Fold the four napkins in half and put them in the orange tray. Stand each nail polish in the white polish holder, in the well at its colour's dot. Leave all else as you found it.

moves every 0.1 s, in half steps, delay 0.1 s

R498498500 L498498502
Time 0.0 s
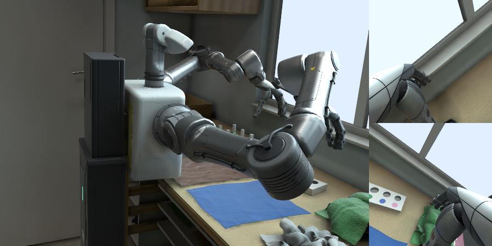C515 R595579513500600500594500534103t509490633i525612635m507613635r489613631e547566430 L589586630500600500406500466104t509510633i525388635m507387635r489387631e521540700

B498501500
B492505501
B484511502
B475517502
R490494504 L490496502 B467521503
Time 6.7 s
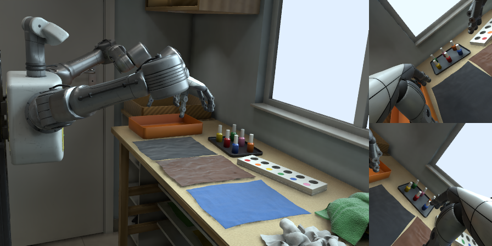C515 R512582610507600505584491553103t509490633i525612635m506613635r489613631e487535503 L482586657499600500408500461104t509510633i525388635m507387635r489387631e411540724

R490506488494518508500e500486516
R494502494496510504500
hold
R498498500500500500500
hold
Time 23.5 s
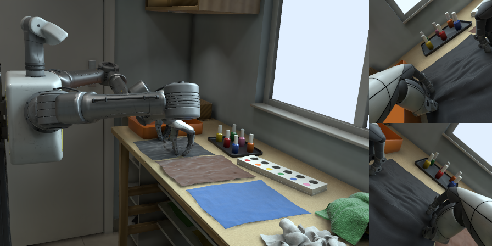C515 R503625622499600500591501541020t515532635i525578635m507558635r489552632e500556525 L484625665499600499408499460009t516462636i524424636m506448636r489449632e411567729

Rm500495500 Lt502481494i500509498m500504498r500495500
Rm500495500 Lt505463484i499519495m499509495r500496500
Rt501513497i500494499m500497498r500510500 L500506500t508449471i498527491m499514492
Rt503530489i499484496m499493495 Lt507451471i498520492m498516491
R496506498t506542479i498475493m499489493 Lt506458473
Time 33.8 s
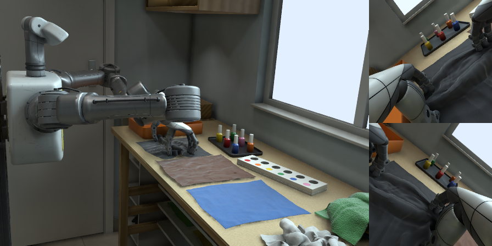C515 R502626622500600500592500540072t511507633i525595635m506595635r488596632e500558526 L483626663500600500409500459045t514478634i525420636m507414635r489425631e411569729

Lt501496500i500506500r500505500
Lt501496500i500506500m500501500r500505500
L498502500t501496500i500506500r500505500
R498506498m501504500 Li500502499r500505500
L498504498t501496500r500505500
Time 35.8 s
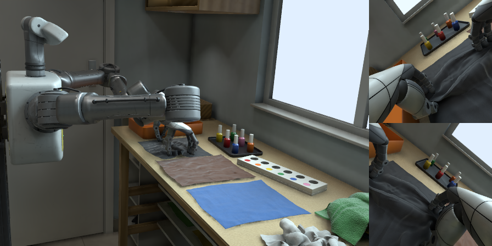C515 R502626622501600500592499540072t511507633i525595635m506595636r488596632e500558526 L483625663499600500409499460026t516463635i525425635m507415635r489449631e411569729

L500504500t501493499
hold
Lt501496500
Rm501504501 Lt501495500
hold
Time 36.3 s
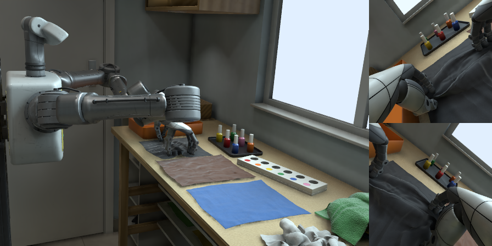C515 R502626622501600500592499540072t511507633i525595635m506595635r488596632e500558526 L483625663500600500409499460021t517457635i525425635m507415635r489449631e411569729

Lt501494499
Li500501500m500502500r500481500
Lt501490496i499504499m500503499r500477500
Lt501489496i499505499m500504499
Lt501492496
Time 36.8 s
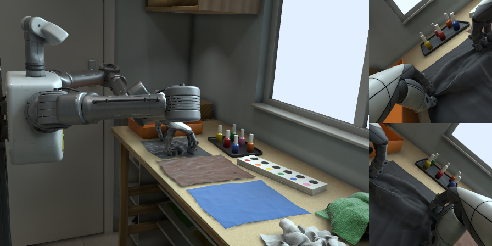C515 R502626622501600500592499540072t511507633i525595635m507595635r488596632e500558526 L483626663500600500409499460012t519450633i525427635m507416635r489431632e411569729

Lt500496498
R498504498 Lt499498499
Lt499499500
R498506500 Lt499499500
L498502500t499499500
L498504500t499499500
Lt499499500
Lt499499500
Rm500504501 Lt499499499
Lt499499499i500502500
Lt499499499
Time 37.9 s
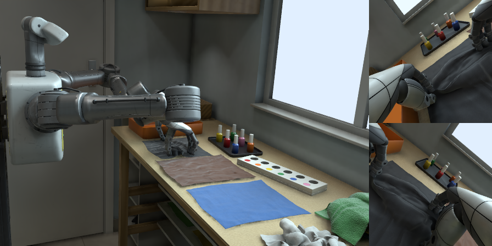C515 R502626622500600500592500540072t511507633i525595635m506595635r488596632e500558526 L483626664500600500409500460005t519445631i524429635m507418634r489426631e411569729

Lt499499500
R498498500500500500500 Lt499499500
R498498500498500502500 Lt499498500
R498498500498498504500t501505501i500496501m500497500r500497500 Lt499498499
Rt501508500i500493500m500491499r500494500 Lt499498499
R498500498500500502500t502511500i500490500m500488499r500491500 Lt499498499m500502500r500501500
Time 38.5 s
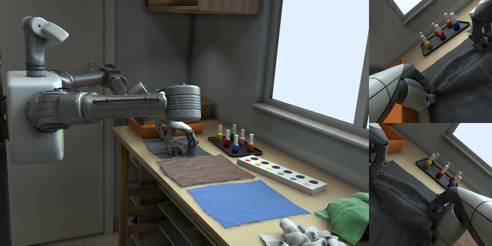C515 R501625622499600499591501541070t512509634i525593636m506597636r488594632e500557526 L483626664500600500409500460005t519445632i524429635m507418634r489426631e411569729

Rt502511500i500489499m500489499r500490500 Lt499498499
Rt502510500i500490500m500490500r500489500 Lt499498499
Rt500502500i500495500m500495500r500495500 Lt499498499
Rt500502500i500496500m500495500r500495500 Lt499498499
Rt500502500m500496500 Lt499498499
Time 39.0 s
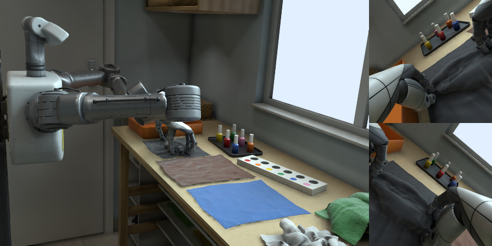C515 R501625622499600499591501541043t514521634i525579635m506582635r488581632e500557526 L483626664500600500409500459005t519445632i524430635m507419634r489427631e411569729

Rt501513498i499492499m500496499r500494500 Lt499498499
Rt503531492i498483496m500491498r500495500 Lt499498500
Rt504539485i498477493m500488496r500494500 Lt499498500
Rt502525491i499484496m500490498r500494500 Lt499498499
R498500500t499505499i500494499r500493500 Lt499498499
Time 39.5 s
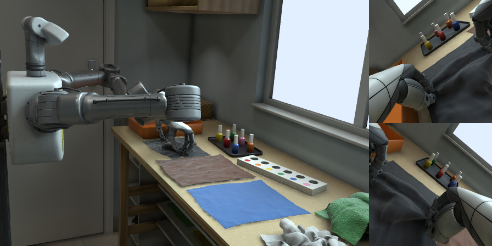C515 R501625622499600499591501541001t519549627i524563632m506570632r488574632e500557526 L483626664500600500409500459004t519445632i524429635m507419634r489427631e411569729

R500504500t497495503i500498500m500499501r500494500 Lt499498499
R500504500t497492504i500499501m500500502r500494500 Lt499498499
Rt497491504i500500501 Lt499498499
Rt498492503i500502502r500497500 Lt499498499
R498502500t498495502i501502501m500500501r500497500 Lt499498499
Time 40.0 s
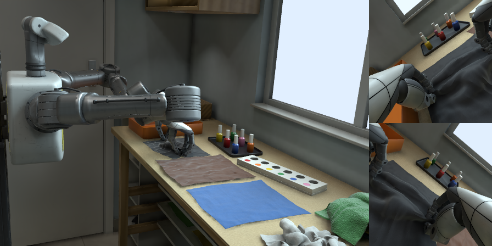C515 R502626622499600500591501541007t517541631i524562633m506568634r488565632e500558526 L483626664500600500409500459004t519445632i524429635m507419634r489427631e411569729

Rt498490502i501511502m500504501r500508500 Lt499498499
Rt498488502i501517502m500509501r500510499 Lt499498499
Rt498487501i501521502m500514501r500510499 Lt499498499
Rt498489500i501520501m500513501r500508500 Lt499498499
Rt499493500i501517501m500510501 Lt499498499
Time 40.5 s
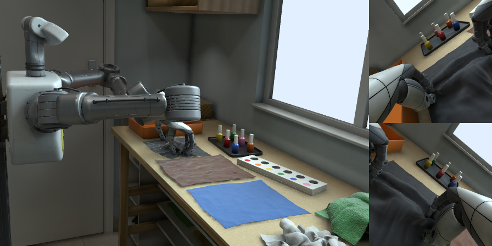C515 R501626622499600500591501541036t514525634i524576635m506579635r488575631e500558526 L483626664500600500409500459004t520445631i524429635m507419634r489427631e411569729

R500500500500500500500t500498500 L500500500500500500500t499498500
Rt500501500m500503501 Lt499498500
Ri501504501 Lt499498499
Ri500501500m500499500 Lt499498499i500502499
Ri500499500 Lt499498499
Ri500497500m500498500 Lt499498499
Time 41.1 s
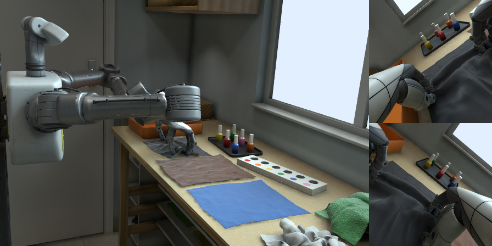C515 R501625622499600500591501541044t514524634i525586635m506582635r488578631e500558526 L483626664500600500409500459004t520445632i524430634m507420634r489427631e411569729

Ri500496501m500497500 Lt499498499i500502500
Ri500495501m500496500 Lt499498499
Ri500494500 Lt499498499
R496504498i500493500 Lt499498499
Ri500493500 Lt499498499
Ri500494499 Lt499497499
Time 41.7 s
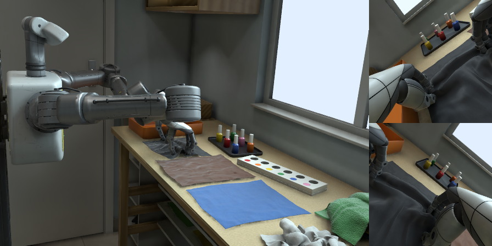C515 R502625622500600500591500541040t514524634i525581636m506578635r488578631e500558526 L483626664500600500409500459004t519445632i525430635m507420634r489427631e411569729

Ri499494499 Lt499497499
Ri499495499 Lt499497499
R498502498 Lt499498499
Lt499498499
Lt499498499
Lt499497499
Lt499497499
Lt499497499
Lt499498499
Ri500498499 Lt499498499
Ri500499499 Lt499498499
Lt499497499
Lt499497499
Ri500501500 Lt499497499
Lt499498499
Ri500501501m500499500 Lt499498499
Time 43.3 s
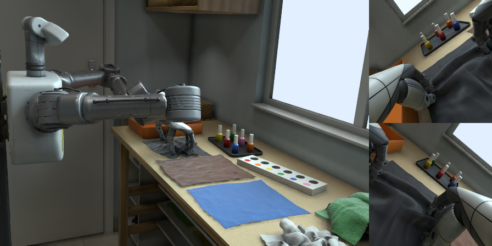C515 R501625622499600500591501541037t514524634i525576635m506578635r488578631e500558526 L483626664500600500409500459004t519445632i525430635m507420634r489427631e411569729

Ri500501501 Lt499498499
Lt499498499
Ri500502501 Lt499498499
Lt499498499
Lt499497499
Ri500503500 Lt499497499
Lt499498499
Lt499498499
Ri500503500 Lt499498499
Ri500504501 Lt499497499
Lt499497499
Ri501504501 Lt499497499
Lt499498499
Lt499498499
Lt499498499
Lt499498499
Lt499498499
Lt499498499
Lt499497499
Lt499497499
Lt499498499
Lt499498499
Ri500505500 Lt499498499
Lt499498499
Ri500504501 Lt499497499
Lt499497499
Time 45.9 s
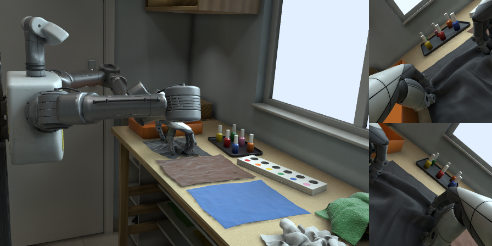C515 R501625622499600500591501541038t514524634i525578635m506577635r488578631e500558526 L483626664500600500409500459004t519445632i525430635m507420634r489427631e411569729

Ri501503501 Lt499497499
Lt499498499
Lt499498499
Lt499498499
Lt499498499
Ri500503500 Lt499498499
Lt499498499
Lt499497499
Ri500502501 Lt499497499
Lt499497499
Lt499498499
Lt499498499
Ri501502500 Lt499498499
Lt499498499
Lt499498499
Lt499497499
Lt499497499
Lt499497499
Ri500501501 Lt499498499
Lt499498499
Lt499498499
R498502500 Lt499498499
Lt499498499
Lt499497499
Lt499497499
Ri500502500 Lt499497499
Lt499498499
Lt499498499
Lt499498499
Lt499498499
Lt499498499
Ri501501499 Lt499497499
Lt499497499
Ri501501500 Lt499497499
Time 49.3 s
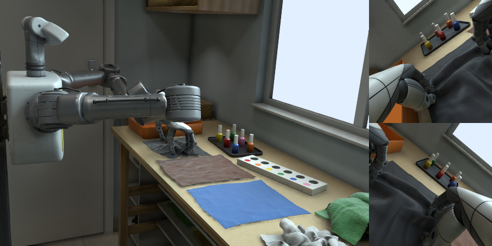C515 R501625622499600500591501541037t514524634i525578635m506577635r488578631e500558526 L483626664500600500409500459004t519445632i525430635m507420634r489427631e411569729

Lt499498499
Rm500501500 Lt499498499
Lt499498499
Lt499498499
Lt499497499
Lt499497499
Ri500500501 Lt499497499
Lt499498499
Lt499498499
Lt499498499
Lt499498499
Lt499498499
Lt499498499
Lt499497499
Lt499497499
Lt499497499
Ri499501499 Lt499498499
Lt499498499
Lt499498499
Lt499498499
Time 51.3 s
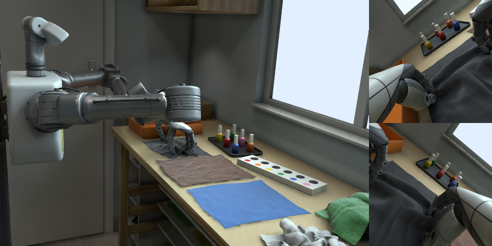C515 R501626622499600500591501541038t514524634i524578635m506578635r488578631e500558526 L483626664500600500409500459004t519445632i525430635m507420634r489427631e411569729

Lt499497499
Lt499497499
Ri501499501m500499501 Lt499497499
Lt499498499
Lt499498499
Lt499498499
Lt499498499
Rm500500499 Lt499498499
Lt499498499
Lt499497499
Lt499497499
Lt499497499
Lt499498499
Lt499498499
Lt499498499
Lt499498499
Ri500501500 Lt499497499
Lt499497499
Lt499497499
Lt499498499
Lt499498499
Lt499498499
Lt499498499
Lt499498499
Lt499498499
Lt499497499
Lt499497499
Lt499497499
Lt499498499
Lt499498499
Lt499498499
Ri499500500 Lt499498499
Ri500499500 Lt499497499
Ri500499500 Lt499497499
Lt499497499
Lt499498499
Lt499498499
Ri501500500 Lt499498499
Lt499498499
Lt499498499
Ri499500500 Lt499497499
Lt499497499
Lt499497499
Lt499498499
Lt499498499
Ri501500500 Lt499498499
Lt499498499
Lt499498499
Lt499497499
Lt499497499
Lt499497499
Lt499498499
Lt499498499
Ri500500501 Lt499498499
R498502500 Lt499498499
Lt499498499
Lt499498499
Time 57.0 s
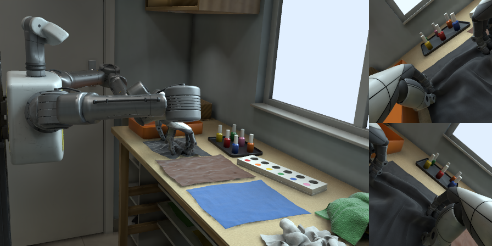C515 R502625622500600500591500541037t514524634i525577636m506577635r488578631e500558526 L483626664500600500409500459004t519445632i525430635m507420634r489427631e411569729

Lt499497499
Lt499497499
Lt499497499
Lt499498499
Lt499498499
Lt499498499
Ri500501499 Lt499498499
Lt499498499
Lt499497499
Lt499497499
Lt499497499
R500496500i500500501 Lt499498499
R502490498 Lt499498499
R502488498t499495500i500505500m500505500r500505500 Lt499498499
Rt499492500i500508500m500508500r500509500 Lt499497499
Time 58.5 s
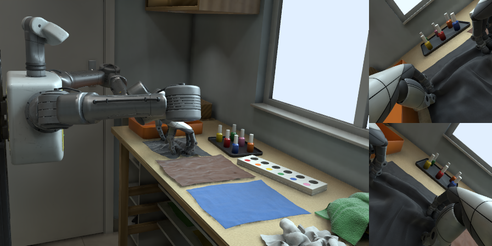C515 R502624622499600500591501541039t514523634i525579636m506578635r488579631e500557525 L483626664500600500409500459004t519445632i525430635m507420634r489427631e411569729

Rt499492500i500508500m500508500r500509500 Lt499497499
Lt499497499
Lt499498499
Lt499498499
Lt499498499
Lt499497499
R498500500 Lt499497499
R498504500 Lt499497499
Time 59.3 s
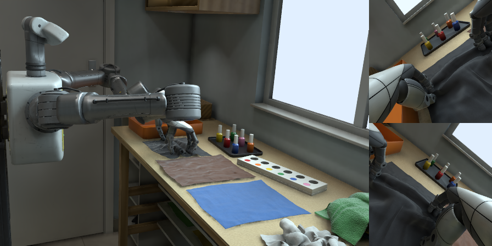C515 R502624622499600500591501541055t513515634i525587636m506586635r488587631e500557525 L483626664500600500409500459004t519445632i525430635m507420634r489427631e411569729

R500506500 Lt499498499
Lt499498499
Lt499498499
Lt499497499
Lt499497499
R498500498 Lt499497499
Lt499498499
R498502498 Lt499498499
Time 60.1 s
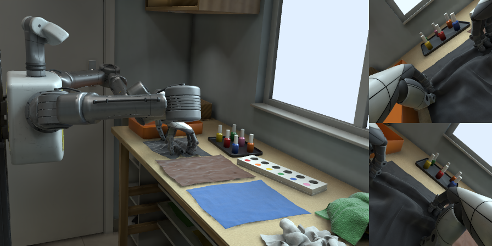C515 R502625622499600500591501541055t513515634i525587636m506586635r488587631e500558525 L483626664500600500409500459004t519445632i525430635m507420634r489427631e411569729

Lt499498499
R498502500 Lt499497499
Lt499497499
Lt499497499
Lt499498499
Lt499498499
R498504500 Lt499498499
Rt501505500i500497500m500497500r500496500 Lt499498499
R498502498t501506500i500495500m500496500r500495500 Lt499497499
Rm500496500r500495500 Lt499497499
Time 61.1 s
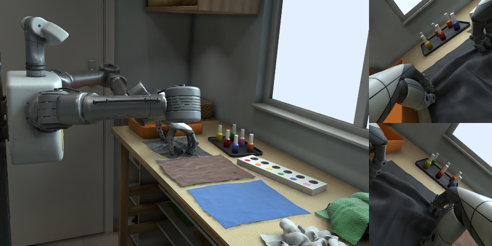C515 R502626622500600500591500541052t513517634i524586635m506585635r488586631e500558526 L483626664500600500409500459004t519445632i525430635m507420634r489427631e411569729

Rt501504500m500496500r500495500 Lt499497499
Rt500503500i500495500m500496500r500495500 Lt499498499
Rt500503500i500495500m500496500r500495500 Lt499498499
Rt500503500m500496500r500495500 Lt499498499
Ri500495500m500496501r500495500 Lt499497499
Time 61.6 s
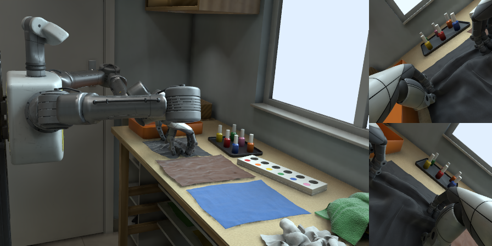C515 R502625622500600500591500541041t514524634i525584636m506578635r488577631e500558525 L483626664500600500409500459004t519445632i525430635m507420634r489427631e411569729

Rt500503501i500495500m500496501r500495500 Lt499497499
Rt500503500i500494500m500495500r500495500 Lt499497499
Rt501504500i500494500m500494500r500495500 Lt499498499
Rt501505500i500494500m500494500r500495500 Lt499498499
Ri500493500m500495500r500495500 Lt499498499
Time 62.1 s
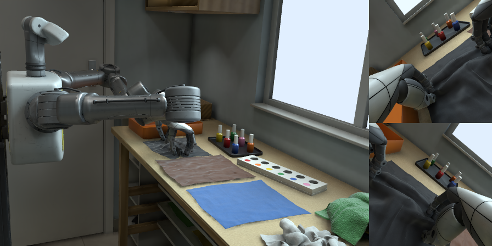C515 R502625622500600500591500541030t515529634i525580636m506571636r488569632e500558525 L483626664500600500409500459004t519445632i525430635m507420634r489427631e411569729

Rt501504500i500493499m500494500r500494500 Lt499497499
Rt501504500i500497499m500494500r500494500 Lt499497499
R498502500t501504500m500495500r500494500 Lt499497499
Rt501504500m500494500r500494500 Lt499498499
R498502500t501505500m500495500r500494500 Lt499498499
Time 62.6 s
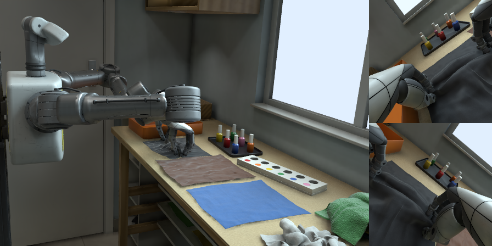C515 R502625622499600500591501541020t516533634i525575635m506564636r488561632e500558525 L483626664500600500409500459003t520445632i525430635m507420634r489427631e411569729

Rt501505500m500495500r500494500 Lt499498499
Rt501505500m500495500r500494500 Lt499497499
Rt501506500m500494500r500495500 Lt499497499
Rt501506499m500494499 Lt499498499
Rt501507499m500494499 Lt499498499
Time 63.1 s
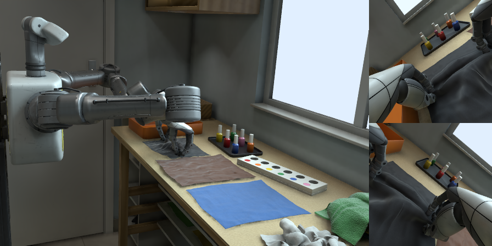C515 R502625622499600500591501541011t516538635i525575635m506557636r488552632e500558526 L483626664500600500409500459003t520445632i525430635m507420634r489427631e411569729

Rt501507499 Lt499498499
Rt501504499i500499500m500499500r500508500 Lt499497499
Rt501510497i499495500m500497499r500507500 Lt499497499
Rt502516495i499492499m500495498 Lt499497499
Rt502517494i499493498m499495497 Lt499498499
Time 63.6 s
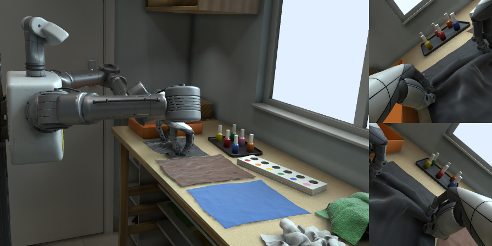C515 R502625622499600500591501541005t517541635i524571635m507554636r488558632e500558526 L483626664500600500409500459003t520445632i525430635m507420634r489427631e411569729

Rt502517494i500495498m499494497 Lt499498499
Rt502516494r500499500 Lt499498499
Rt501515495i500499500 Lt499498499
Rt501515495 Lt499497499
Rt501515495 Lt499497499
Rt501515495 Lt499497499
Rt501515495 Lt499498499
Rt501515495 Lt499498499
Rt501514495 Lt499498499
R500500498t501514495i500499500 L498496498t500494498i499504499m500502500
R500494498t501515495 L498492498t500494497i499505499
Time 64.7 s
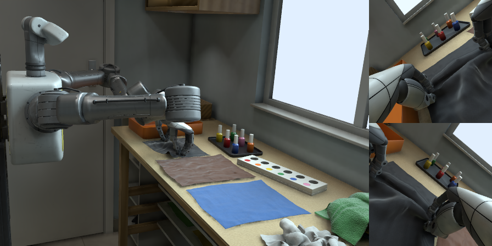C515 R502625622499600500591501541001t517544634i524567634m506556636r488558632e500558526 L483626664500600500409500459003t520445632i525430635m507421634r489427631e411569729

R500486498t501514495m500492497 L500484500t500494497
R498478500500500498500t501514495 L500474500t500493497r500501500
R496472500t501513495 L498468500t500493497
R496468498t501514495i500498500r500499500 L498466498t500493497
R498464498t501514495m499491496 L500464498t500493497
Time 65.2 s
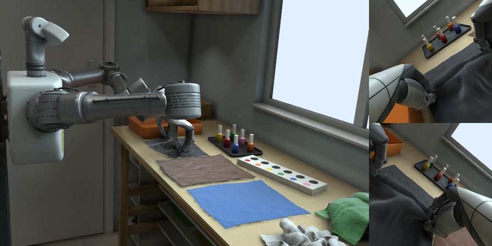C515 R502620622500600500591500541000t518545634i524567634m507556637r488557632e499554525 L483620664500600500409500459002t520444632i524430635m507422634r489428631e411565729

R500464500t501514495 L500462500t500493497
R500466498t501514495m499490496 L498462500t500493497
R498464498t501513495 L498464500t500493497
R498462498t501513495i500497499 L498464500t500493497
R498464498t501513495r500499500e494474498 L498464500t500493497
